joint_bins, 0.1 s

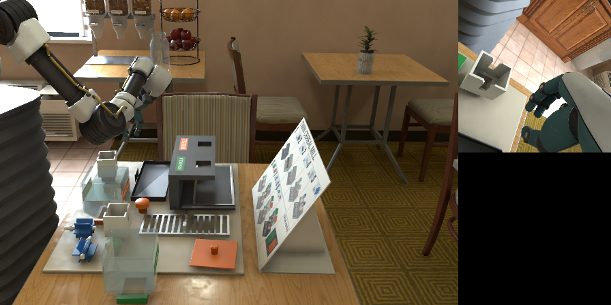R joints 8 35 105 76 -104 -85, 368 -283 912, 10 4 -99, -24 97 1, 20, tips 15 30 124, 24 64 125, 6 64 125, -10 40 66, -21 39 60. Torso joints 438. Base. Camera -914 -1049 1516, 86 28 -42, 31 -95 2

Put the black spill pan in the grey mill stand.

118 130 135 118 127 124 53 128 128 128 128 128 128 128 128 128 128 128 128 128 128 128 128 128 128 128
